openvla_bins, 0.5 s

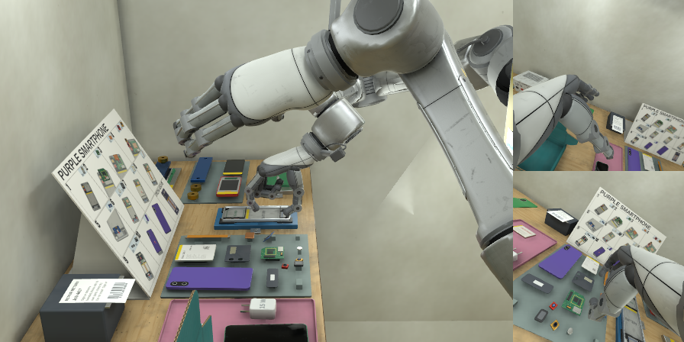R 31 83 1289, -16 94 29, -99 -16 0, 31, tips 14 18 126, 16 83 127, 6 47 80, -11 43 71. L -30 -63 749, -31 33 89, 88 -24 40, 104, tips 9 10 133, 25 -112 135, 7 -113 135, -11 -113 131. Base. Camera 653, -4 -93 -36

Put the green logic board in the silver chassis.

130 169 141 120 136 99 78 129 122 126 128 133 126 129 128 129 129 128 129 128 128 128 128 128 128 255 128 128 128 128 128 128 128 128 128 128 128 128 128 128 128
